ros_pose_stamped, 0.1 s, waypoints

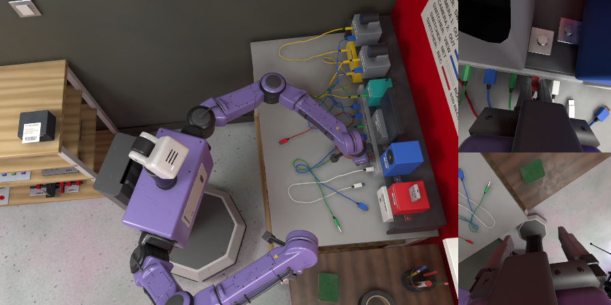R 488 -114 308, 0 0 -100, -1 -100 0, 94. L 671 368 40, 45 19 -87, 37 -93 -1, 16. Base. Camera 422 -270 1528, -17 32 -93, 95 30 -7
right_pose: {position: {x: 0.4879, y: -0.1141, z: 0.3085}, orientation: {x: 1.000, y: -0.004, z: 0.002, w: 0.000}}
right_gripper: {position: 0.0940}
left_pose: {position: {x: 0.6710, y: 0.3676, z: 0.0397}, orientation: {x: -0.950, y: -0.182, z: -0.248, w: 0.053}}
left_gripper: {position: 0.0158}
base: {forward: 0.0000, left: 0.0000, turn_left: 0.000}

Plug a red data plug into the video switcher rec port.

right_pose: {position: {x: 0.4905, y: -0.1138, z: 0.3077}, orientation: {x: 1.000, y: -0.001, z: 0.001, w: 0.000}}
left_pose: {position: {x: 0.6741, y: 0.3673, z: 0.0357}, orientation: {x: -0.950, y: -0.180, z: -0.248, w: 0.051}}
left_gripper: {position: 0.0000}
base: {forward: -0.0007, left: 0.0000, turn_left: 0.000}
